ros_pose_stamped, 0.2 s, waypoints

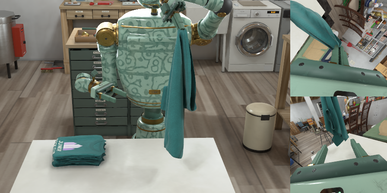R 375 -177 1077, 58 81 -12, 81 -58 -1, 70. L 518 75 1427, 72 30 -63, 48 43 76, 3. Base. Camera 2116 -125 1803, -92 4 -38, 4 100 1
right_pose: {position: {x: 0.3751, y: -0.1771, z: 1.0767}, orientation: {x: -0.669, y: -0.339, z: -0.586, w: 0.308}}
right_gripper: {position: 0.0705}
left_pose: {position: {x: 0.5175, y: 0.0748, z: 1.4266}, orientation: {x: 0.418, y: 0.799, z: 0.331, w: 0.277}}
left_gripper: {position: 0.0035}
base: {forward: 0.0000, left: 0.0000, turn_left: 0.000}

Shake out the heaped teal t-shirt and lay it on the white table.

right_pose: {position: {x: 0.3799, y: -0.1687, z: 1.0773}, orientation: {x: -0.666, y: -0.344, z: -0.583, w: 0.313}}
right_gripper: {position: 0.0665}
left_pose: {position: {x: 0.5174, y: 0.0747, z: 1.4268}, orientation: {x: 0.418, y: 0.799, z: 0.331, w: 0.278}}
left_gripper: {position: 0.0051}
base: {forward: 0.0001, left: -0.0001, turn_left: 0.000}
